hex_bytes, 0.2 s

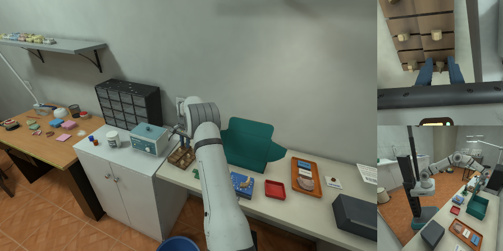R -19 648 761, 1 100 -1, -83 2 56, 26. Base. Camera 692, 0 56 83, 100 0 0

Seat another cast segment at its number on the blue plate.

800800800800800800CBC800800800
